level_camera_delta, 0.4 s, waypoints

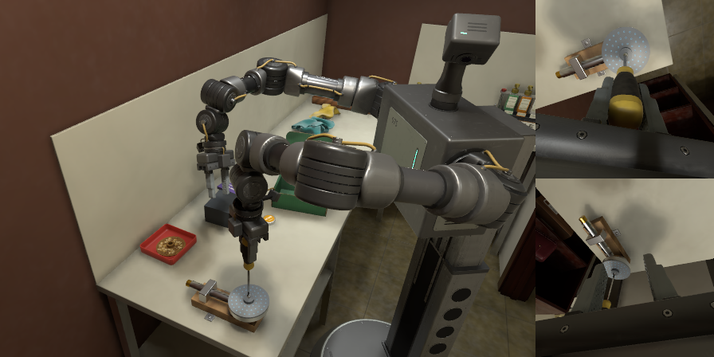R -129 643 939, 9 92 -38, 63 24 74, 46. L -31 656 697, 0 100 0, 52 0 -86, 29. Base. Camera 908, 1 53 85, 100 -3 0

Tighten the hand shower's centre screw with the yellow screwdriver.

R500500500 L501500499500396499471
